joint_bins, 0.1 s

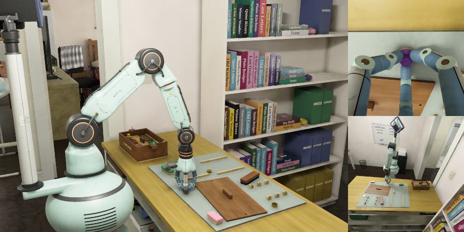R joints 98 43 119 18 19 -86, -80 -421 835, 0 0 -100, 87 -49 0, 15, tips 0 -14 146, 14 8 147, -14 8 147. Torso joints 304. Base. Camera -1361 248 1586, 87 -41 -28, -43 -90 -1

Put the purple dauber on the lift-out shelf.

125 121 131 125 132 135 1 128 128 128 128 128 128 128 128 128 128 128 128 128
